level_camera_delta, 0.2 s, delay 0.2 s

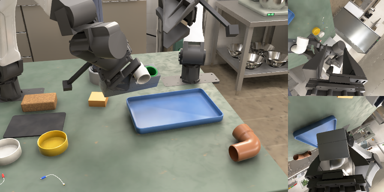R -62 367 668, 56 62 55, -42 -36 83, 50. L 52 211 582, -70 43 -57, -7 -83 -55, 51. Camera 478, 0 53 85, 100 0 0

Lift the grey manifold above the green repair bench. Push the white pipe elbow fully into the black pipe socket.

R578521513474502489490 L558465489500478495499
